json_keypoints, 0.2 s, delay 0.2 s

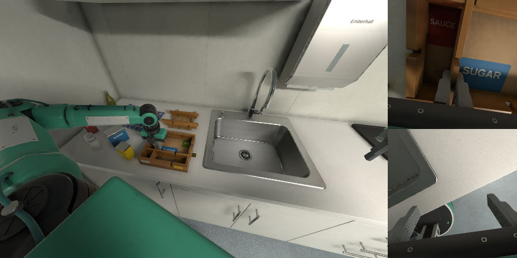R 611 -388 217, 0 0 -100, 0 -100 0, 110. L 415 414 35, 2 1 -100, 30 -95 0, 7. Base. Camera 127 40 558, 64 36 -68, 49 -87 0
{"right": {"points": [611.3, -388.5, 336.8, 611.2, -323.4, 216.9, 611.1, -453.4, 216.7]}, "left": {"points": [412.9, 413.6, 154.5, 418.9, 401.3, 34.5, 410.6, 427.3, 34.5]}, "base": [0.0, 0.0, 0.000]}

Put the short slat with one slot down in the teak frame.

{"right": {"points": [611.6, -388.3, 336.8, 611.3, -323.1, 216.9, 611.2, -453.1, 216.8]}, "left": {"points": [413.7, 414.6, 153.7, 421.5, 392.7, 33.7, 407.5, 436.9, 33.7]}, "base": [0.0, -0.1, -0.001]}
